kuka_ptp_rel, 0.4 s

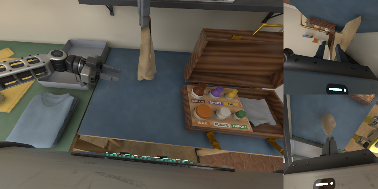R joints 135 -4 -128 69 -33 79 109, 455 31 331, 0 0 -100, -84 -54 0, 2. L joints 50 65 -72 102 148 -48 -93, 407 134 147, 5 -95 -32, 100 6 -1, 33. Torso joints 428. Base. Head 5 58. Camera 109 6 486, 53 5 -85, 9 -100 0

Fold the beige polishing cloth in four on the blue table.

R: PTP_REL {A1 -0.43, A2 2.18, A3 1.01, A4 7.11, A5 -2.53, A6 -4.43, A7 3.64}
R: GRIP(0.0)
L: PTP_REL {A1 -0.08, A2 -0.05, A3 0.00, A4 -0.09, A5 0.01, A6 -0.01, A7 -0.10}
